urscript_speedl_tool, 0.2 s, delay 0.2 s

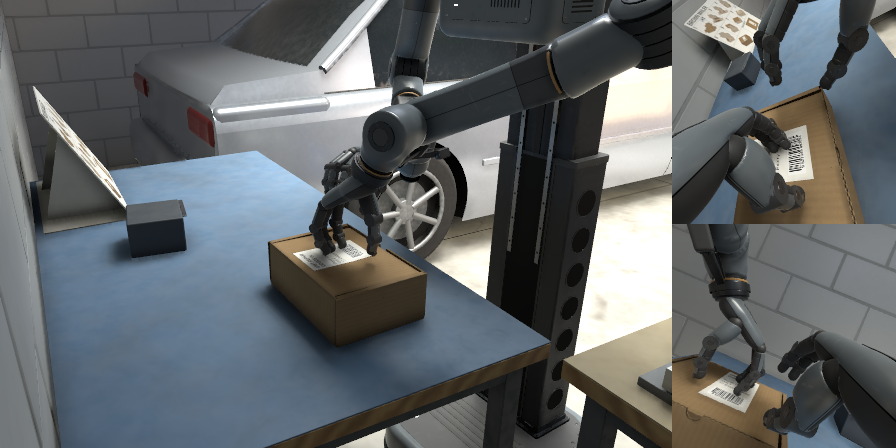R 26 359 1005, -39 72 -57, -68 -65 -35, 51, tips 17 13 124, 27 81 125, 6 81 125, -16 80 121. L 26 402 895, 10 99 -7, 80 -12 -59, 54, tips 17 -13 123, 26 -79 125, 6 -87 125, -16 -81 121. Base. Camera 1306, 0 38 93, 100 1 0

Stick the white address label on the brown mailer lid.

speedl(in_tool([-0.128, -0.011, -0.155, 0.27, -0.02, -0.23]), a=5) # right
rq_move(117) # right
set_thumb([0.000, 0.000, 0.000]) # right
set_index([0.000, 0.000, 0.000]) # right
set_middle([0.000, 0.000, 0.000]) # right
set_ring([0.000, 0.000, 0.000]) # right
speedl(in_tool([-0.077, -0.029, -0.005, 0.00, 0.00, 0.00]), a=5) # left
rq_move(110) # left
set_thumb([0.000, 0.000, 0.000]) # left
set_index([0.000, 0.000, 0.000]) # left
set_middle([0.000, 0.012, 0.000]) # left
set_ring([0.000, 0.000, 0.000]) # left
set_base([0.000, 0.000, 0.00])
